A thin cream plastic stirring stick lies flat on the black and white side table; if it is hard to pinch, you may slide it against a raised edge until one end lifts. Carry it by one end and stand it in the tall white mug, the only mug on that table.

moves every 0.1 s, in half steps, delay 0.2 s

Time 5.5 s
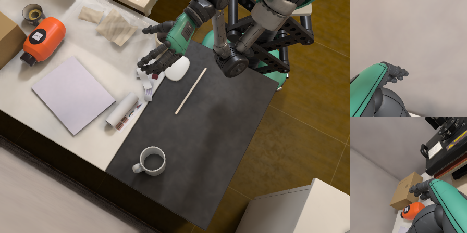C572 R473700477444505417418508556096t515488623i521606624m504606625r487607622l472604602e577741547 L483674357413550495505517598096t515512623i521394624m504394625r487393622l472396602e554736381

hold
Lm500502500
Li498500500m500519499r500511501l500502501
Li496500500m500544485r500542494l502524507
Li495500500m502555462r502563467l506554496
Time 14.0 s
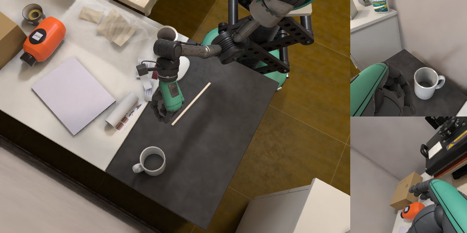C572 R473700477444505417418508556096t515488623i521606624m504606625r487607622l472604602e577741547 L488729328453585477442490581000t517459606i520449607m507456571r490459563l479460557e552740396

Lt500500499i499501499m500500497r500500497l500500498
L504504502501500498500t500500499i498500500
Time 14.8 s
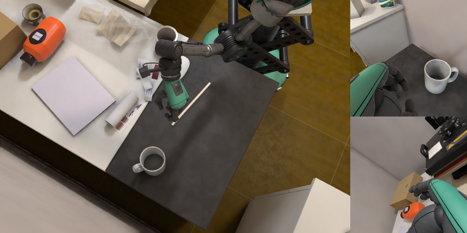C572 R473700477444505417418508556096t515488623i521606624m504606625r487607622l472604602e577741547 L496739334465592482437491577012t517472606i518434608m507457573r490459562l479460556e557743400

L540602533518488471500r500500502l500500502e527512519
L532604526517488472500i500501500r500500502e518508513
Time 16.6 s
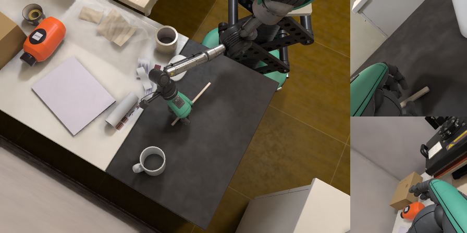C572 R473700477444505417418508556096t515488623i521606624m504606625r487607622l472604602e577741547 L508784344500600500425500566012t517472606i517434608m507457574r490459566l479461560e561745406

L500514500
hold
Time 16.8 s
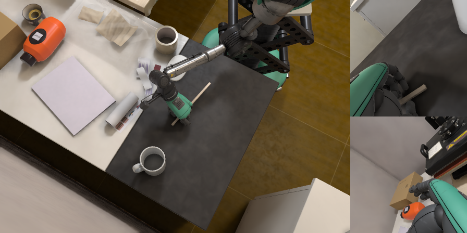C572 R473700477444505417418508556096t515488623i521606624m504606625r487607622l472604602e577741547 L508787344500600500425500566012t517472606i517434608m507457574r490459566l479461560e562745406

hold
hold
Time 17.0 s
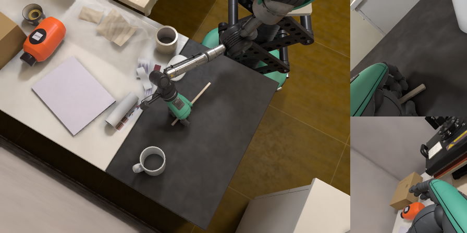C572 R473700478444505417418508556096t515488623i521606624m504606625r487607622l472604602e577741547 L508787344500600500425500566012t517472606i518434607m507457574r490459566l479461560e562745406

Lt500497501i500503501
Lt500496501i500504501
Li500504501
Lt501497500i501504500
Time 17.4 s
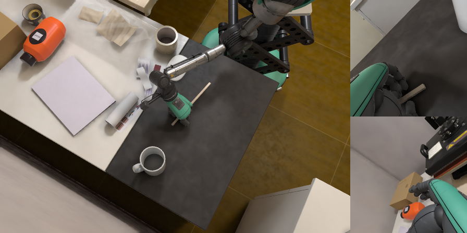C572 R473700478444505417418508556096t515488623i521606624m504606625r487607622l472604602e577741547 L508787344500600500425500566011t517472606i518435607m507457574r490459566l479461560e562745406

Li501505500
Lt500498500
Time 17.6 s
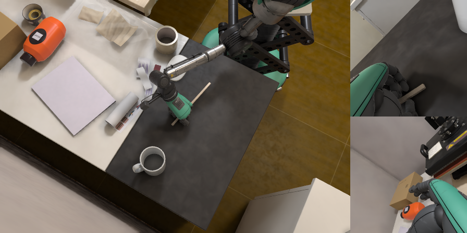C572 R473700478444505417418508556096t515488623i521606624m504606625r487607622l472604602e577741547 L507787344500600500425500566007t517469606i518438607m507457574r490459566l479461560e562745406

Lt500498501i500504501
Lt500497501i500504501
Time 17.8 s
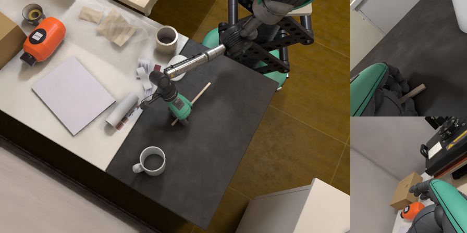C572 R473700478444505417418508556096t515488623i521606624m504606625r487607622l472604602e577741547 L508787344500600500425500566004t517467606i519441607m507457574r490459566l479461560e562745406

Lt500497501i500504501
Lt500499500i500500501
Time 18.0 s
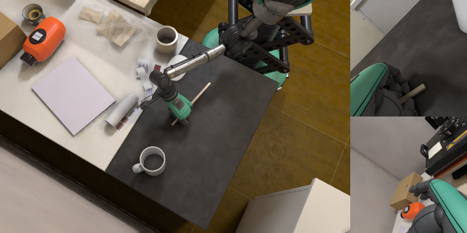C572 R473700478444505417418508556096t515488623i521606624m504606625r487607622l472604602e577741547 L508787344500600499425500566002t517467606i519442607m507457574r490459566l479461560e562745406

Lt501494496i501506496m500500498r500500499l500499499
Lt502488492i503511492m500500497r500500497l500500497
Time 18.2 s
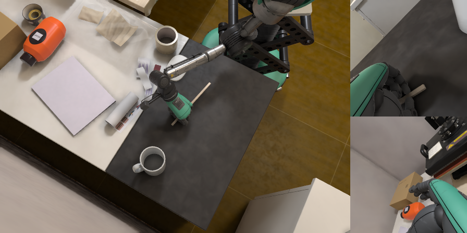C572 R473700478444505417418508556096t515488623i521606624m504606625r487607622l472604602e577741547 L508787343500600499425500566000t517465607i519444608m507457574r490459566l479461560e562745406

L500502500t502484490i503515490m500500497l501500497
L500494500t502484491m500500497r500500497l501500497
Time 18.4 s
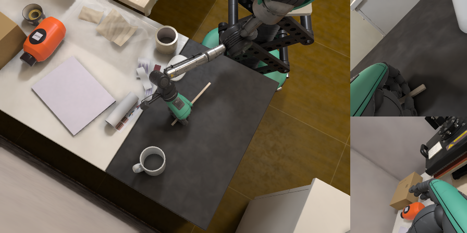C572 R473700478444505417418508556096t515488623i521606624m504606625r487607622l472604602e577741547 L508787343500600499425500566000t518465606i519444607m507457573r490459565l479461559e562745406

L500486500t502483491i503516491m500500497r500500497l501499497
L500478500m500500497
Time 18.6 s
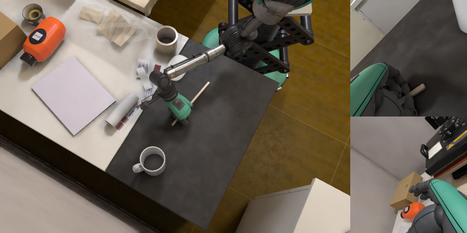C572 R473700477444505417418508556096t515488623i521606624m504606625r487607622l472604602e577741547 L508787343500600500425500566000t518465606i519444607m507457571r490459563l479461557e562745406

L500472500m500500497r500500497l500500498
L502470501t502483490i503515489m500500497l500500498
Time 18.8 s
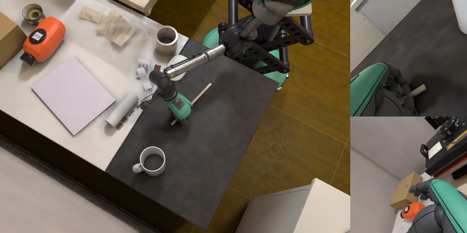C572 R473700477444505417418508556096t515488623i521606624m504606625r487607622l472604602e577741547 L508785343500600500425500566000t518464606i519445608m507456569r490460561l479460555e562745406

L500474500m500500497r500499497l500500498
L500484500
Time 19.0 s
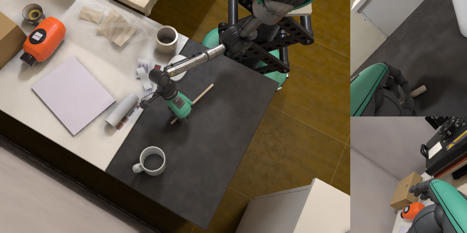C572 R473700477444505417418508556096t515488623i521606624m504606625r487607622l472604602e577741547 L508782344500600500425500566000t517464606i519445608m507456567r490460559l479460554e561745406

Lm500499497l500499499
Lr499499498l500499499
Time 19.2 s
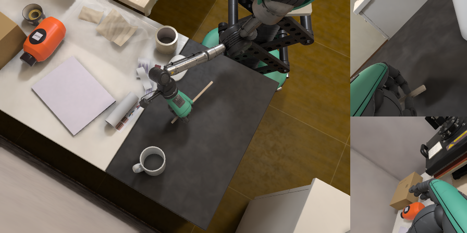C572 R473700477444505417418508556096t515488623i521606624m504606625r487607622l472604602e577741547 L508780344500600500425500566000t517465606i519445608m507456565r490459558l479460553e561745406

hold
L500498500
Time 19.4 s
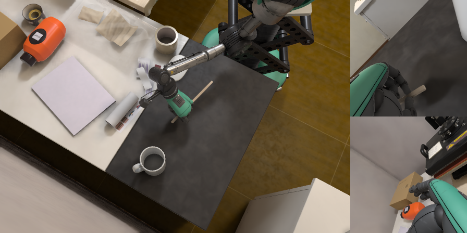C572 R473700477444505417418508556096t515488623i521606624m504606625r487607622l472604602e577741547 L508780344500600500425500566000t517465606i519445608m507456564r490459557l479460552e561745406

L500490500r500499499l500499499
L498480499
L496466498
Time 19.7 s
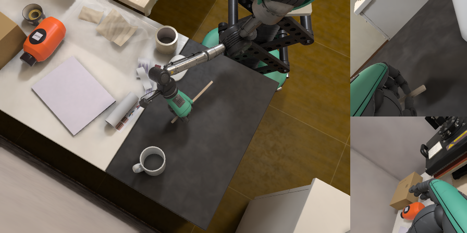C572 R473700477444505417418508556096t515488623i521606624m504606625r487607622l472604602e577741547 L508780344500600500425500566000t517465606i519445608m507455563r490458556l478459551e561745406

L495452496499502502500
L493436492495504506500
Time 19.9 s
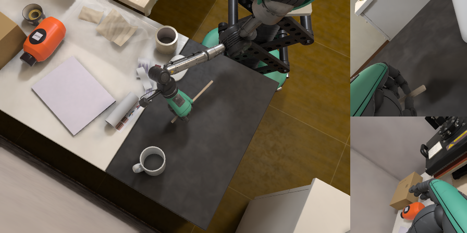C572 R473700477444505417418508556096t515488623i521606624m504606625r487607622l472604602e577741547 L508778343500600500425500566000t517465606i519445608m507455563r490457556l478458551e561745406

L489422486490508513500
L479410479485512519500
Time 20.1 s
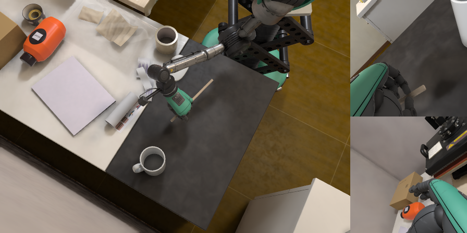C572 R473700477444505417418508556096t515488623i521606624m504606625r487607622l472604602e577741547 L507772343499600499426500567000t517465606i519445608m507455563r490457556l478458551e559744405

L473402472480516524500
L467402466477518527500
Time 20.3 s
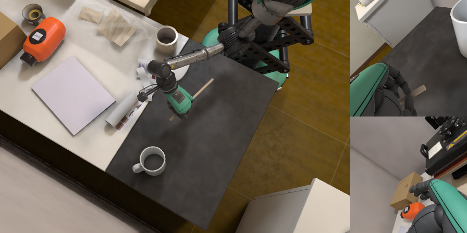C572 R473700477444505417418508556096t515488623i521606624m504606625r487607622l472604602e577741547 L506766342495600496427499568000t517465606i519445608m507455563r490457556l478458551e559744404

L464406462477518527500
L458410457477516527500
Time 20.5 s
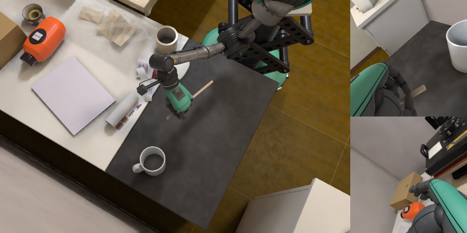C572 R473700477444505417418508556096t515488623i521606624m504606625r487607622l472604602e577741547 L503756339487599490431498572000t517465606i519445608m507455563r490457556l478458551e559744403

L454414455477516527500
L451416452477518527500
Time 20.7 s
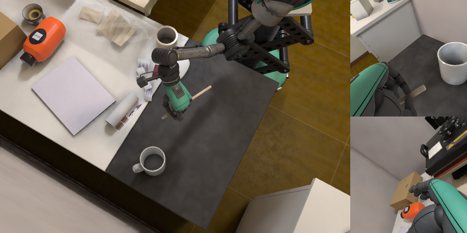C572 R473700477444505417418508556096t515488623i521606624m504606625r487607622l472604602e577741547 L498744333474595482437498578000t517465606i519445608m507455563r490457556l478458551e556742400

L450420449477518527500
L448424444476518529500e490486458
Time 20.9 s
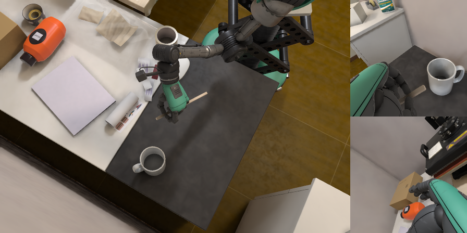C572 R473700477444505417418508556096t515488623i521606624m504606625r487607622l472604602e577741547 L492735328464590476441498581000t517465606i519445608m507455563r490457556l478458551e554741397

L446430440476518529500e495486452
L442436439476518529500e494484455
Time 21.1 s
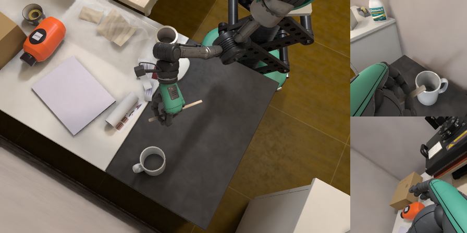C572 R473700477444505417418508556096t515488623i521606624m504606625r487607622l472604602e577741547 L487726323454584472447500585000t517465606i519445608m507455563r490457556l478458551e553739393

L437440436478518530500e489482462
L434448433478518530500e490480463
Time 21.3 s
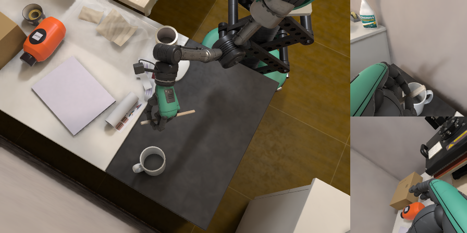C572 R473700477444505417418508556096t515488623i521606624m504606625r487607622l472604602e577741547 L481719316445577468452502588000t517465606i519445608m507455563r490457556l478458551e552738388

L435456431477516527500
L439468435478514525500
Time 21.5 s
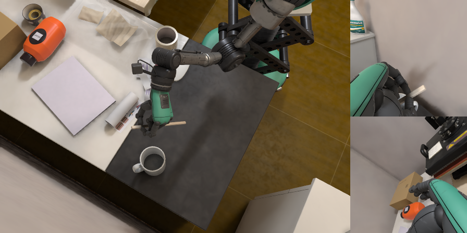C572 R473700477444505417418508556096t515488623i521606624m504606625r487607622l472604602e577741547 L476714312438571466456504590000t517465606i519445608m507455563r490457556l478458551e551737386

L447482443482514520500
L458492457488510517500
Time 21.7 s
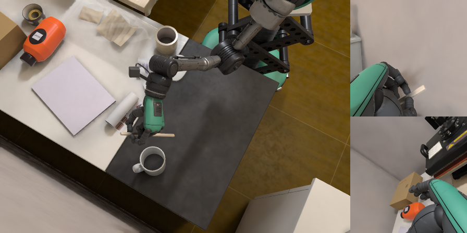C572 R473700477444505417418508556096t515488623i521606624m504606625r487607622l472604602e577741547 L467708303428560465462508592000t517465606i519445608m507455563r490457556l478458551e550733381

L470498469492506512500
L485502484495504506500
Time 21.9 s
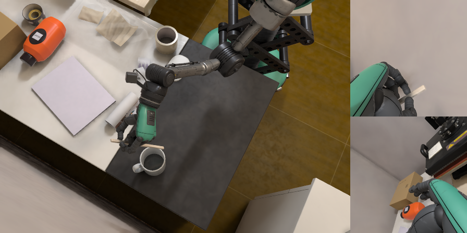C572 R473700477444505417418508556096t515488623i521606624m504606625r487607622l472604602e577741547 L463706298424554465464510593000t517465606i519445608m507455563r490457556l478458551e549733380

hold
hold
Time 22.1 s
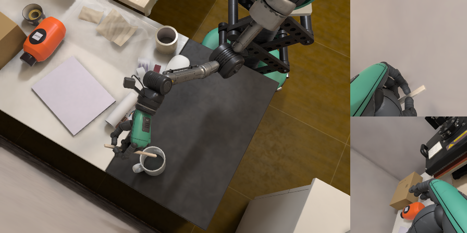C572 R473700477444505417418508556096t515488623i521606624m504606625r487607622l472604602e577741547 L459706294420549465466512593000t517465606i519445608m507455563r490457556l478458551e549731378

hold
L503516499501498503500
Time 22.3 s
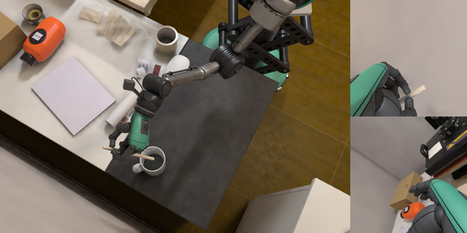C572 R473700477444505417418508556096t515488623i521606624m504606625r487607622l472604602e577741547 L459706294420548465467512594000t517465606i519445608m507455563r490457556l478458551e549731378

L507534499502498505500
L512556499502498505500
